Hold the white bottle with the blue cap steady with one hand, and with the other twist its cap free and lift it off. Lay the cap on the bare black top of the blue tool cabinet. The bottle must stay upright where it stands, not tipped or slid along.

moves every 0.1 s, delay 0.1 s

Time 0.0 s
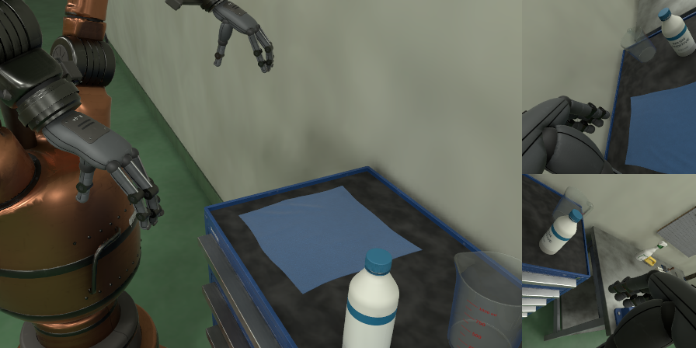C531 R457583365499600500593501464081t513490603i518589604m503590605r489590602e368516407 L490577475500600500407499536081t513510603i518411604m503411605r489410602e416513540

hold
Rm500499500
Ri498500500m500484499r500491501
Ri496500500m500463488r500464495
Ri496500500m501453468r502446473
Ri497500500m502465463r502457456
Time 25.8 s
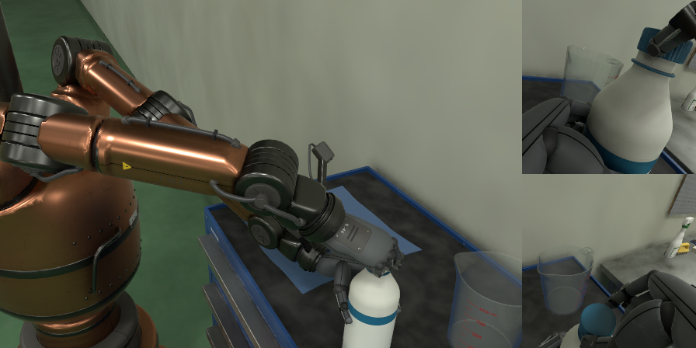C531 R539615378534582546580500440019t513517604i513559605m506537554r492534548e428574391 L540643378520537410402500478063t513499604i517424606m503424605r489424602e451600461

R499492500r499501499
R499489500
R500487500r500501500
R500488501
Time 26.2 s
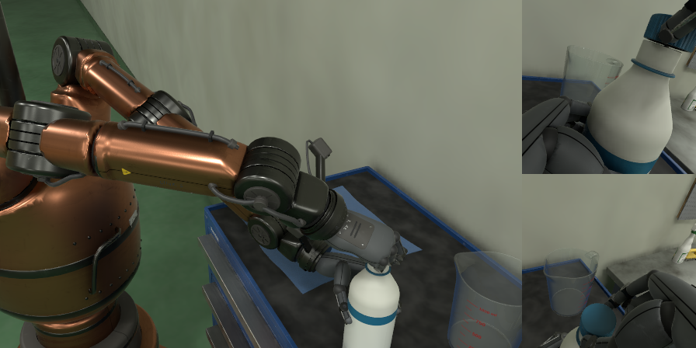C531 R539613377532582547582500443020t513517604i512560605m506538552r491535547e429574391 L540643378520537409402500478063t512499604i517424606m503424605r489424602e451600461

R500493501
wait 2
Lt501465496i500521499m501511499r500506500
Lt500490500i500506500m500503500r500502500
Lt500501500i500499500m500499500r500499500
Lt500503500i500496500m500497500r500496500
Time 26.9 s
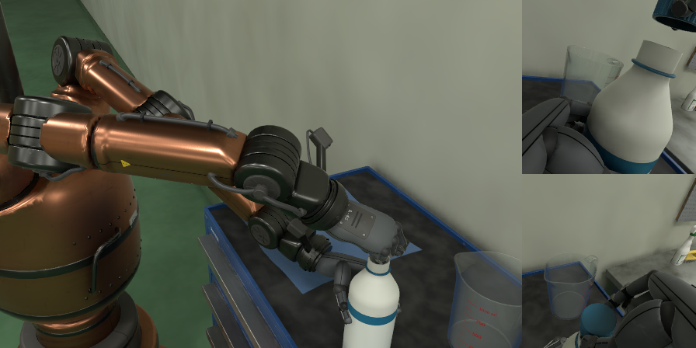C531 R539610377532582547582500443020t513517604i512560605m506538552r492536547e429573392 L540643378520537409402500478064t513500604i518424606m504423605r489423602e451600461

Lt500505500i500495500m500495500r500495500
Lt500512498i500489499m500487500r500488500
Lt500509498m500489500
Lt500504499m500494500
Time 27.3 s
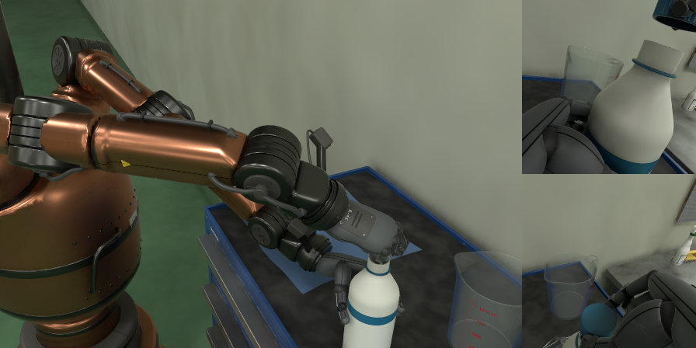C531 R539610378532582547582500443020t513517604i512560605m506538552r492536547e429573392 L540643378520537409402500478078t513507604i518416605m503417606r489416602e451600461

hold
hold
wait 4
L499499501
R499498500
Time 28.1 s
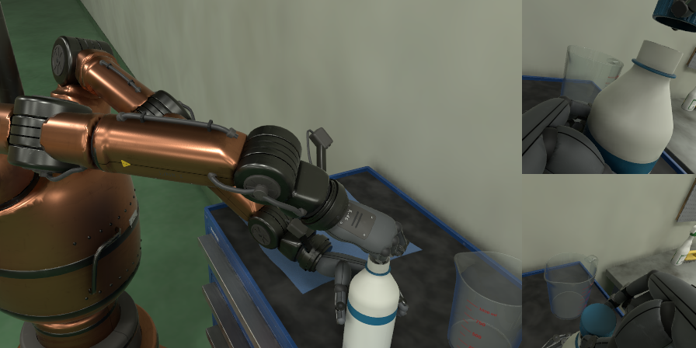C531 R539610377532582547582500443020t513517604i512560605m506538552r492536547e429573392 L540643378520537409402500478081t512511603i518412604m503410606r489410602e451600461

L500499501
L500498503
R499499502 L500497506
R494498508500502500500 L498495510
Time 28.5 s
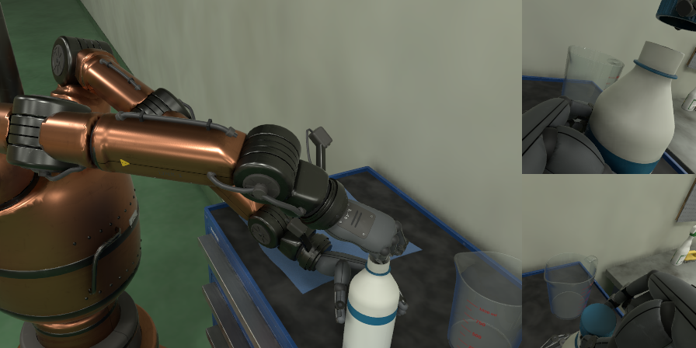C531 R539609377532582547582500443020t513517604i512560605m506538552r492536547e429573392 L540642379520537409402500478081t512511603i518412604m503410606r489410602e451598461

R486498514500505500500e477471484 L496493518
R477499522500508499500e472457489 L493488528e496455497
R472500528500509499500 L491485534e497453502
R473503526500509500500 L492487535e499460506
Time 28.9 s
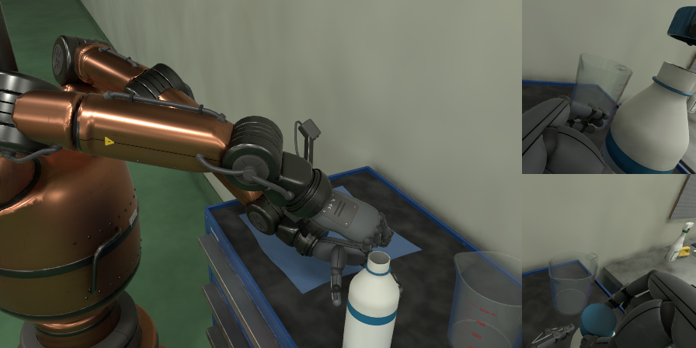C531 R534609383536582544578499437020t513517604i512560605m506538552r492536547e421561388 L538639386520537409402500478081t512511603i518412604m503410606r489410602e450584460

R478506522501508501500i502489498 L495489531
R481510520501507501500e498468530 L496492528
R484512517500506501500 L496491525
R488516513501506501500 L496491523
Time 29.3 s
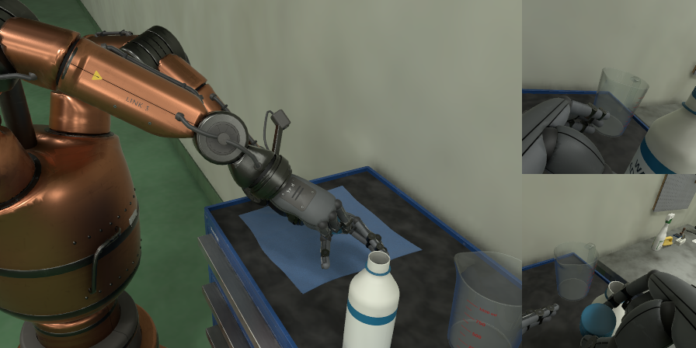C531 R524612393541582540570500428020t513517604i513560605m506538552r492536547e416542398 L536634401520537409402500478081t512511603i518412604m503410606r489410602e450569463

R491518508501506500500 L497492522
R493519505500506500500 L498494521
R495518504499506500500 L498493521
R496527503500508500500 L498492523
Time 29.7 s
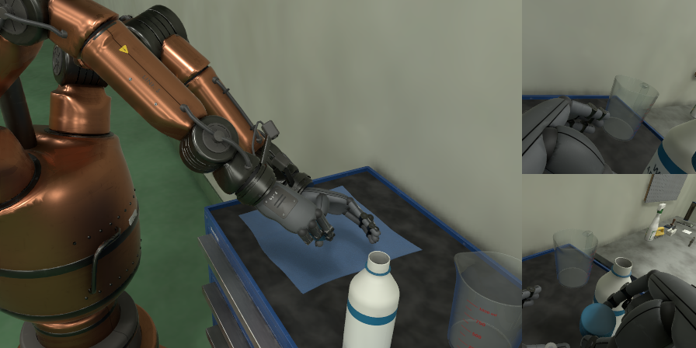C531 R519619398544582537563501423020t513517604i513560606m506538552r492536547e424537420 L535631410520537409402500478081t512511603i518412604m503410606r489410602e451561467

R497539502500510500500 L498492526
R499545502499511500500 L498493524e501488509
R500547501499512500500 L499494518
R500548500500510500500 L499496510
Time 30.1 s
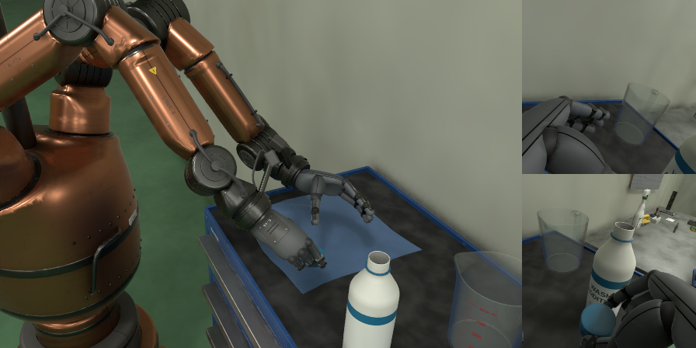C531 R518635398549582530552500415020t513517604i513560606m506538552r492536547e435547438 L534628421520537409402500478081t512511603i518412604m503410606r489410602e452555472

R500547499500505500500
R500542499500502500500
R500534500
R499523501
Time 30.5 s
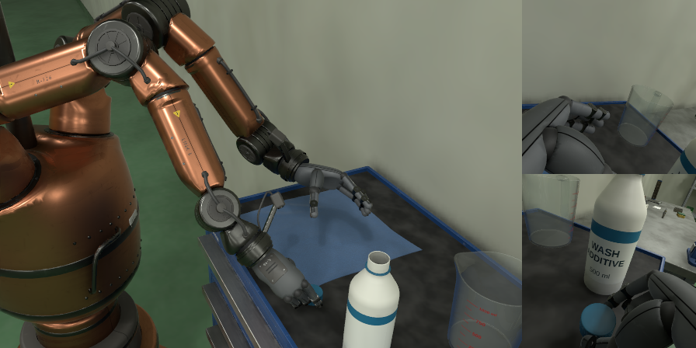C531 R519655398551582525544500410020t512517604i513560606m506538552r492536547e443564446 L534627423520537409402500478081t512511603i518412604m503410606r489410602e452554473

R499515501
R499509500
R499505499
R500503500
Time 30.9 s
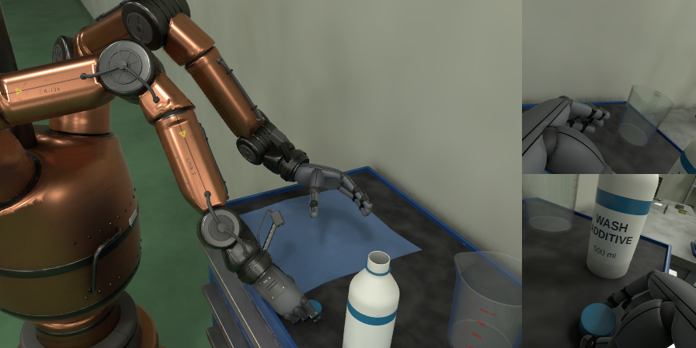C531 R518663398551582525544500410020t512517604i513560606m506538552r492536547e445571446 L534627423520537409402500478081t512511603i518412604m503410606r489410602e452554473

Rt501511498i501488497
Rt501514497i501486496
Rt501516497i501484495
Rt501518496i502482495
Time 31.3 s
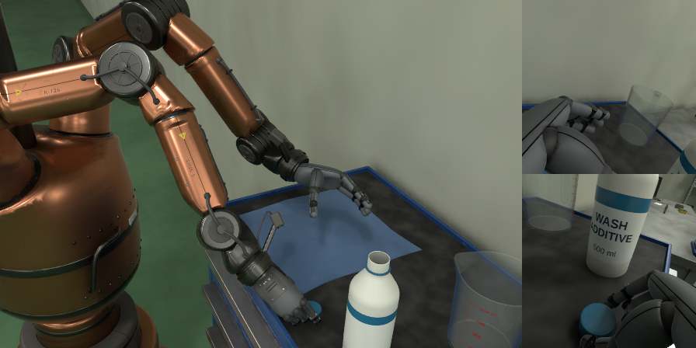C531 R518663398552582525544500410020t513516604i513559605m506538552r492536547e445572446 L534627423520537409402500478081t512511603i518412604m503410606r489410602e452554473

Rt501521495i502480494
Rt501522494i503479493
hold
Rt501520495i503481494
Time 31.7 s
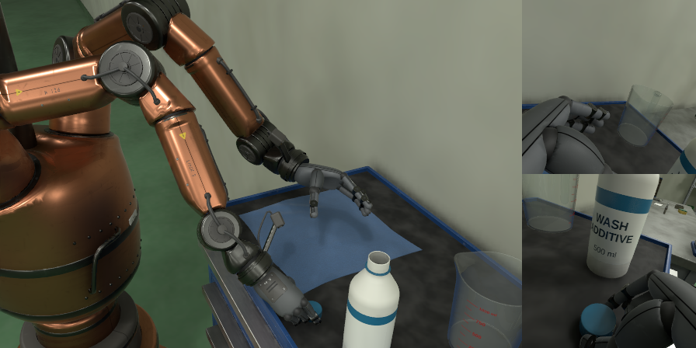C531 R519663398552582525544500410019t513517604i512559605m506538552r492536547e445572446 L534627423520537409402500478081t512511603i518412604m503410606r489410602e452554473

R499501500t500509498i501491498
R499499500t500499500i499500500
R499498500t500497500i500503500
Rt500496500i500505500
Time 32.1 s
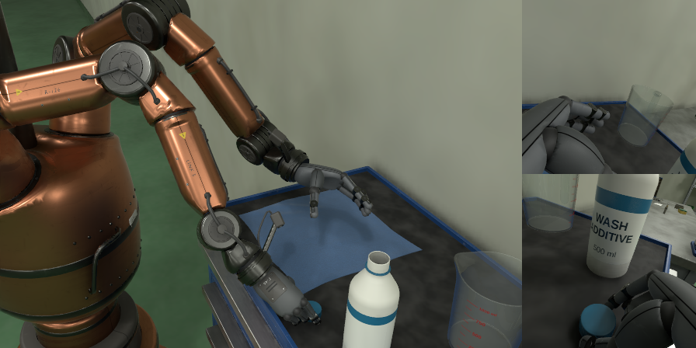C531 R518663398552582525544500410021t513515604i512560605m506538552r492536547e445571446 L534627423520537409402500478081t512511603i518412604m503410606r489410602e452554473

R500498501t500491500i501511500m500499503r500499503e500501504
R500498500t499493500m500499506r500499504
R498493500t499496500i500506500m500498506r500499505
R495487499m500500505r500499505
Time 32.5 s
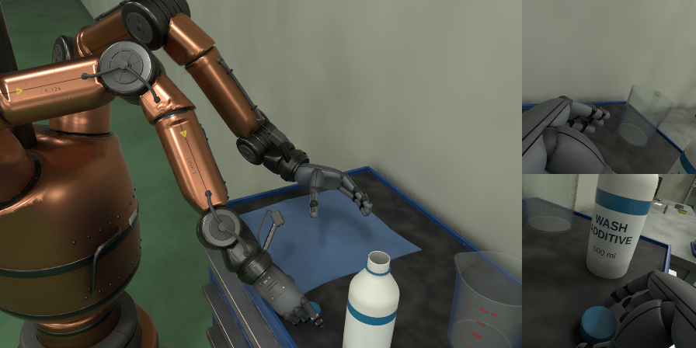C531 R518662398551582525544500410033t513508604i513570605m506536557r492535550e445571447 L534627423520537409402500478081t512511603i518412604m503410606r489410602e452554473

R489478498m500500504r500499504
R483469498t500501500m500501503
R477466498e485461497 L499499501
R474468500e483462498
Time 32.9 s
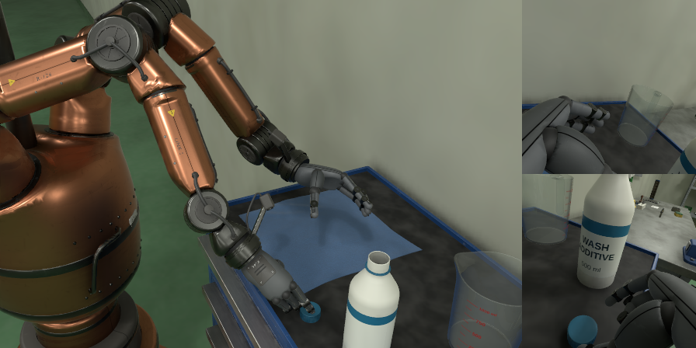C531 R513651397552582525544500410034t512508604i512571605m506536561r492534555e442562447 L534627423520537409402500478081t512511603i518412604m503410606r489410602e452554473

R475474501e484469501
R478480502m500500501
R482487502
R487491501
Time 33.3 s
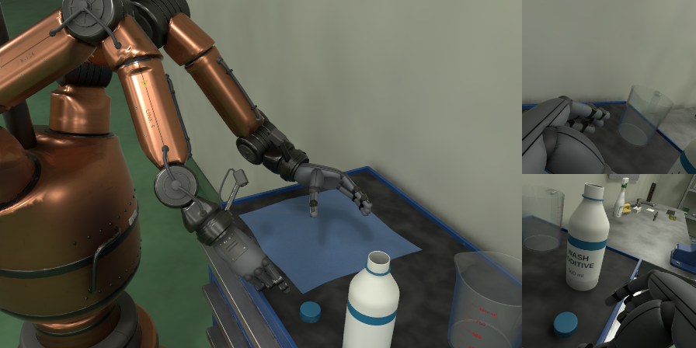C531 R502641398552582525544500410033t513508604i512571605m506537562r492534555e436548448 L534627423520537409402500478081t512511603i518412604m503410606r489410602e452554474

R493495500
R497498500
hold
hold
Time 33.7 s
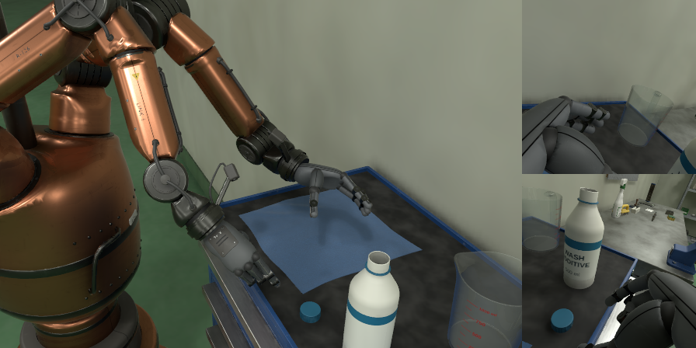C531 R500639398551582525544500410033t513508604i512571605m506537563r492534555e433545448 L534627423520537409402500478081t512511603i518412604m503410606r489410602e452554474

hold
hold
hold
hold
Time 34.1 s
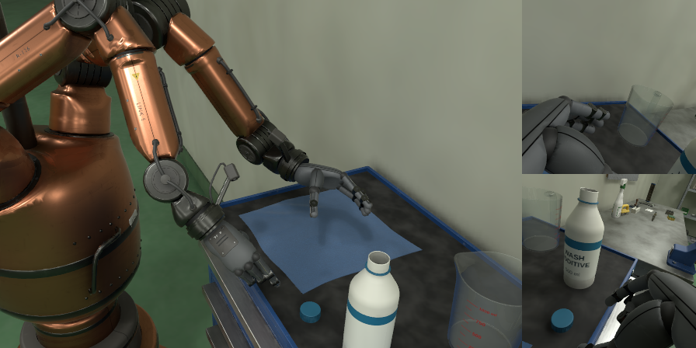C531 R500639398551582525544500410033t513508604i512571605m506537563r492534555e433545448 L534627423520537409402500478081t512511603i518412604m503410606r489410602e452554474

hold
hold
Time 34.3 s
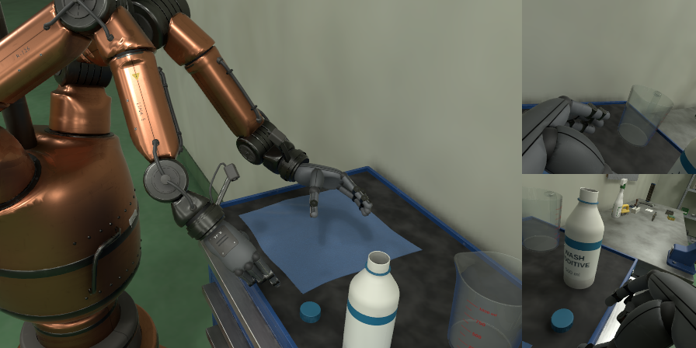C531 R500639398551582525544500410033t513508604i512571605m506537563r492534555e433545448 L534627423520537409402500478081t512511603i518412604m503410606r489410602e452554474

hold
hold
hold
hold
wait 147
done
